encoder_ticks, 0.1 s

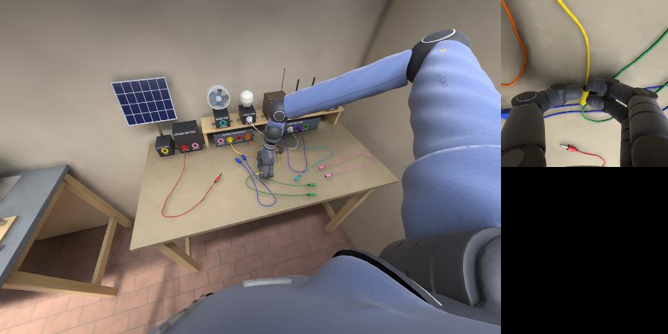R joints 102 45 -125 113 -54 4 -26, 658 -227 856, -6 18 -98, -100 -3 5, 5, tips 0 -14 158, 15 13 159, -15 14 160. Torso joints 747. Base. Head -15 49. Camera 133 -26 1559, 63 -17 -76, -26 -97 0
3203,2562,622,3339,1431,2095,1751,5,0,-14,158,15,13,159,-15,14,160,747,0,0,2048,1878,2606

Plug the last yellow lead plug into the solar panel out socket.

3221,2582,624,3347,1417,2107,1741,0,0,-5,153,15,6,156,-15,5,156,747,0,0,2048,1879,2606
